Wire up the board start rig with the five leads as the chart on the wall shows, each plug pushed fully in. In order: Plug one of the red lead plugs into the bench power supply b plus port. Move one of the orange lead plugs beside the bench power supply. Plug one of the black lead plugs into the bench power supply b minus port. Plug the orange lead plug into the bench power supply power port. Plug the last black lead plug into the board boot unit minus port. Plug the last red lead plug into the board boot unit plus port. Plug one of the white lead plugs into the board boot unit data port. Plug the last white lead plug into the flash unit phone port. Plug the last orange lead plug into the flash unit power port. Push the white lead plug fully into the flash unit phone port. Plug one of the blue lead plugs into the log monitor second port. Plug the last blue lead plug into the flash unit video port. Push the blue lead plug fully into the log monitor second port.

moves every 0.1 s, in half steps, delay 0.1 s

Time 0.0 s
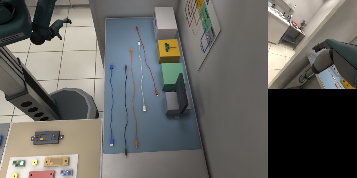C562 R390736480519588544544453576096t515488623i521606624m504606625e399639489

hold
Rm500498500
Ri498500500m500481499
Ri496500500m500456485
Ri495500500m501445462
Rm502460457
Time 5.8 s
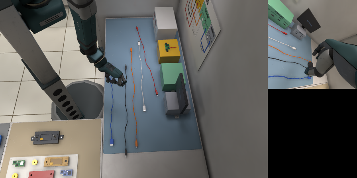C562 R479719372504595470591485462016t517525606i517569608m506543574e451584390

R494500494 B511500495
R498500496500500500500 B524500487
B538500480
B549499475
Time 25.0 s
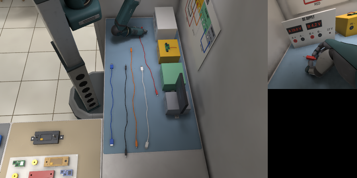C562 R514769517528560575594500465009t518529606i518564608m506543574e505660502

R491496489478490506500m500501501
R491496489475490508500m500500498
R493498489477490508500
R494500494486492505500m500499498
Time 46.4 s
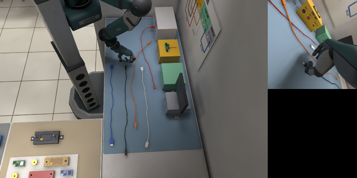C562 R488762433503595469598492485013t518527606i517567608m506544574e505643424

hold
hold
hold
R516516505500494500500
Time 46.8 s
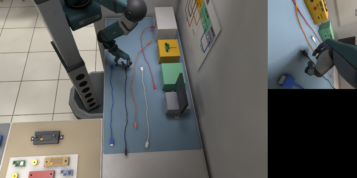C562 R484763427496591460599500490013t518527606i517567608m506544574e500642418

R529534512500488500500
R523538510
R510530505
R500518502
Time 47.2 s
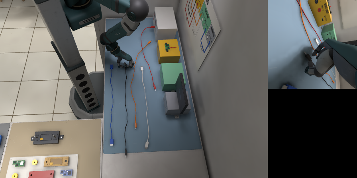C562 R488768428498591459600500495013t518527606i517567608m506544574e503646421

hold
hold
Rt500505500i501496500
hold
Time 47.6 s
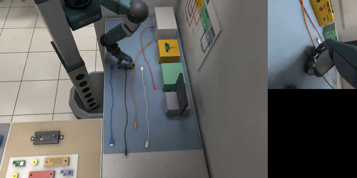C562 R488770428498591460600500495013t518527606i517567607m506544574e503648422

Ri500496500
Ri500496500
Rt500501500i500496501
Rt500501500i500496501
Rt500502500i500495500
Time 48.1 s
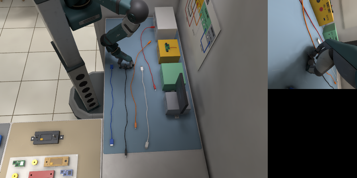C562 R488770428498591460600500495006t518532606i518563607m506544574e503648422

Rt500503500i501495500
Rt500503500i501495500
Rt500503500i501495500
Rt500498500
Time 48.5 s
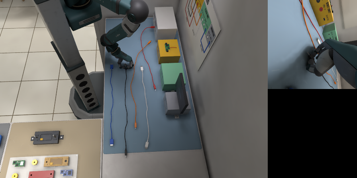C562 R488770428498591460600500495002t518535606i518559608m506544574e503648422

Rt500501498i500497498m500500499
Rt501505497i501494497m500500497
Rt501509495i501492495
Rm500500497
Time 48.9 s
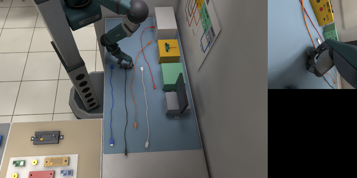C562 R488770428498591460600500495001t518535606i519558607m506544573e503648422

Rt501509496i502491496m500500497
Rm500500497
Rm500500497
Rm500500497
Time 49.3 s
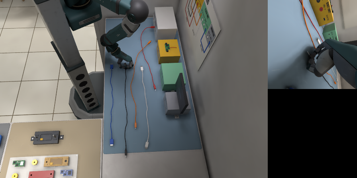C562 R488770428498591460600500495000t518536606i519558607m506544569e503648422

R497502508502500500500
R491498539518508497500m500500497
R487496575533516492500
R486496593537512492500
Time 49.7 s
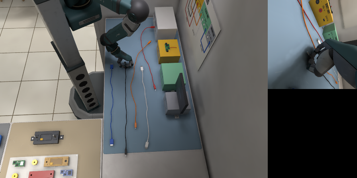C562 R487770432498594465600499492000t518536606i519557608m506544566e504648424

R485498597533504492500m500501498
R487500597531500492500
R487502599530496494500
R489502601532496496500
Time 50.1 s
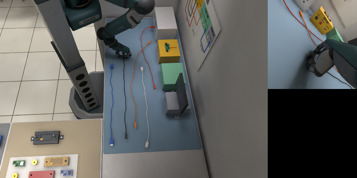C562 R484770453503599489599496486000t518536606i519557608m506545563e512653444

R489502599536496496500
R491500600538498499500
R493500598538498501500
R497502598540500501500
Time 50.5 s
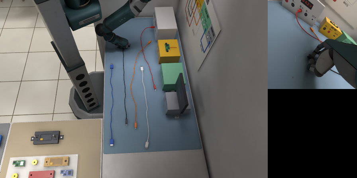C562 R483770476505599516599497488000t517536606i519557608m506545563e514657472

R499502598544502499500
R506502595550508495500
R512504589556514496500
R519502573558520498500
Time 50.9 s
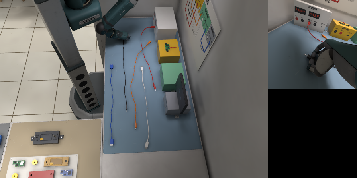C562 R483770498508588546599499485000t517536606i519557608m506545563e506661498

R528500556556524502500
R542498533551532510500
R551494514543536517500
R552496500531532516500t502507496i501492495
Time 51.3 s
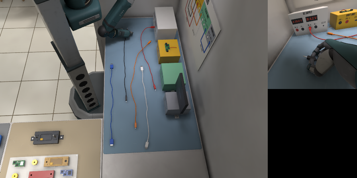C562 R490769511518563576594511468000t517536606i519557608m506545563e501667507

R545500489521526511500t502508496i501491495
R527500490512516507500t502507497i501492496
Rt501508496i501492495
Rt501509496i501491495
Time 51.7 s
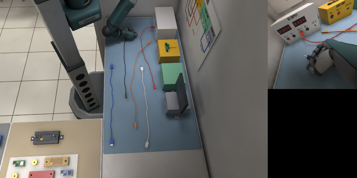C562 R499768511528551581585526454000t519535606i520557608m506544562e504664503

Rt501510496i501490495
Rt501508497i501493496m500501501
Rt500503499i500497499m500500501
Rt500499500i500501500m500499500
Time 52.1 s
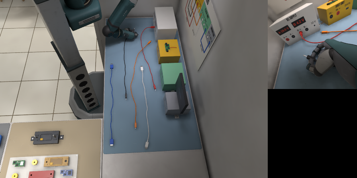C562 R499768510529551581585526454000t519535606i520557608m506544562e504664503

Rt500496500i500503500m500500501
Rt500495500i500505499m500501500
Rt499493499i499508499m500498504
Rt499496500i498506500m500500508
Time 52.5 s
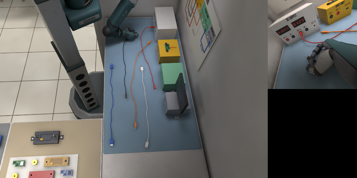C562 R499768510529551581585526454005t519532606i520560608m506544561e504664503

Rm500503510
R496498498498498498500m500502512
R489476489484490495500m500502510
R479454479468482492500m500502509
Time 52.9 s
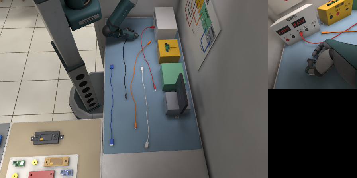C562 R499767510529551581585525454011t518528606i518566608m506543570e504664502

R468466466453472487500m500501502
R465492459445466484500m500500498
R476502472463476489500m500500498
R491502491m500499498
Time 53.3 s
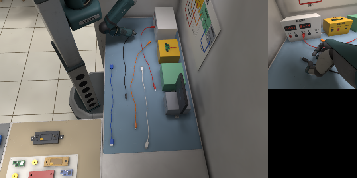C562 R493762502521573565594504466012t518528606i518566608m506544577e507658498

hold
R500500500500500500500
hold
R504502502t500502500
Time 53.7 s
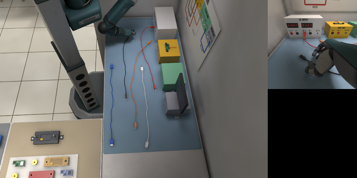C562 R492763501520577561595500469012t518528606i518566608m506544575e507658498

R515510519500496500500t500503499i500497499m500500499
R524518534500492500500t500503500i500497500
R522526530500492500500t500503499i500497499m500500499
R515528519t500499500i499500500m500500501
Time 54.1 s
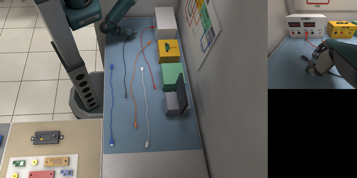C562 R495765505518576562596500472008t518530606i518564607m506543574e506657500

R505526508500498500500t500501499i500497499m500500499
R500522502t500498501i500501501m500500501
R500512498t500501500i500498500m500500499
Rt500500501i500501501m500500501
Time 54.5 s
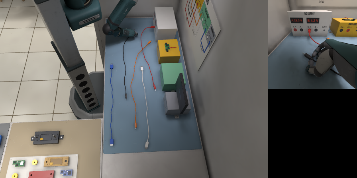C562 R496771507516576562597500474007t518531606i518562607m506543574e505660502

R500502500
R500502500
Rt499505500i500496501
hold
Ri500495500
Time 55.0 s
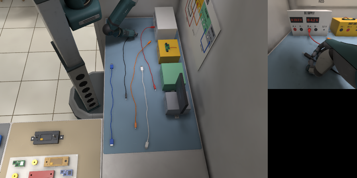C562 R496771507517576562597500474004t518533606i518561608m506543574e505660501

Ri501495500
Ri501495500
Rt500502500i501495500
Rt500500499i500497498
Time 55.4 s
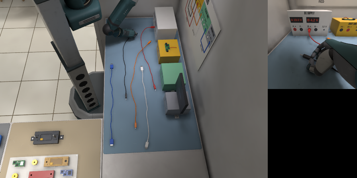C562 R496771507517577562597500474000t518536606i519557608m506543574e505660501

Rt501508496i502491495m500500497
Rt502514492i503485491
Rt502516490i503484489m500500497
Ri502483489m500500497
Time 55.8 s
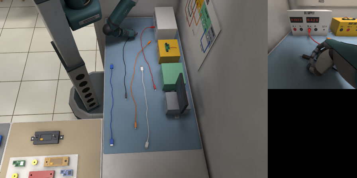C562 R497771507517576562597500474000t518536606i519556608m506543572e505660501

Rt502516490m500500497
Rm500500497
Rm500500497
hold
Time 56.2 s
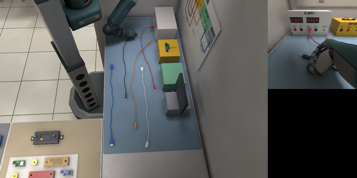C562 R497771507517576562597500474000t518536606i519556609m506543568e505660501

R500500500m500500497
R502486500502502502500
R504470500508508507500
R510468499515518513500t501512494i503486490m500501498
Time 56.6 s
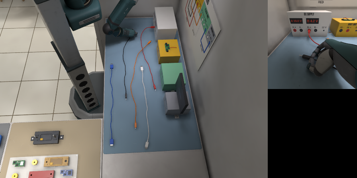C562 R497768507517576563596501473000t519539604i519554608m506543565e506659501

R518476497521526517500t500507497i501491494m500501498
R520482497523528520500m500501498
R520486497525530522500t501506498i502492495m500501499
R520488495525530520500
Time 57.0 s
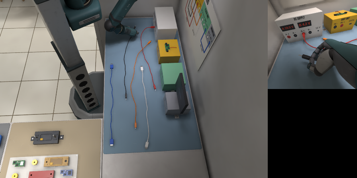C562 R501763507520568571588520457000t518538605i519554608m506545563e507651500

R522490496523530520500t501508497i502491495
R524494496523532520500t501507497
R524496496523532520500
R524498496523532520500t501508496
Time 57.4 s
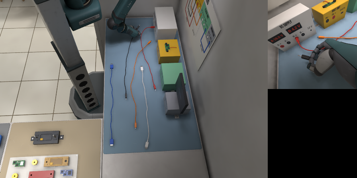C562 R506761507528557577571541443000t518538606i520554609m506545562e508645499

R526498496521532519500
R526500496521532519500
R526500496521532519500
R526498496521534517500
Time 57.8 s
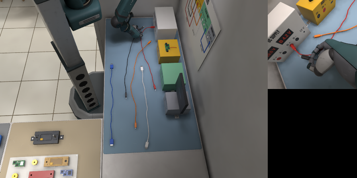C562 R512760506539549578549560437000t518538606i520554609m506545562e509640498

R526498496521534517500t501509495i501490494
R526500496521534519500t501511494i501489493
R528500496519534517500t501512493i502487492
R536500496515528513500i503488492
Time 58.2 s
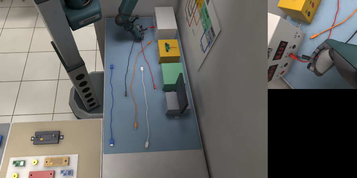C562 R518760505553542574524576439000t517538606i519554609m506545562e509635497

R538504499511522511500t501508496i502491495
R526502500506514506500
Ri502491494
R500500498
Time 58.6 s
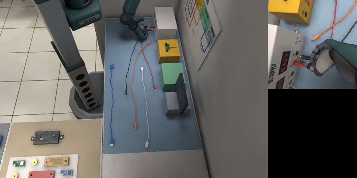C562 R525760505560541569510581443000t517538607i521554609m506545562e509632495

hold
Rt501507497
R500500500500500500500t501508496i498493496
Rt502509495i499492495
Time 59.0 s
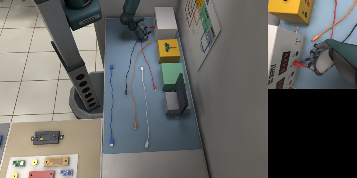C562 R524760505560541569510581443000t517541605i523550607m506545562e509632495

R498500500494490496500t502507496i499493495m500500501
R496502498481472485500t502500499i499502499m500499505
R496502498473460478500t502492501i499511500m500499509
R496500498472458474500t501489503i498514501m500499509
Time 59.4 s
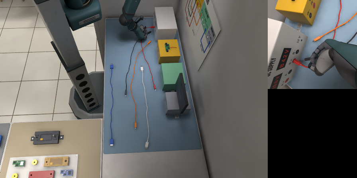C562 R524761505553543573524574438000t517541605i519552607m506544566e510633495

R496500498470458474500t500490503
R494500498468460476500t500495501m500499503
R496500498468460476500t500498499i500501500m500500502
R496500498466462476500
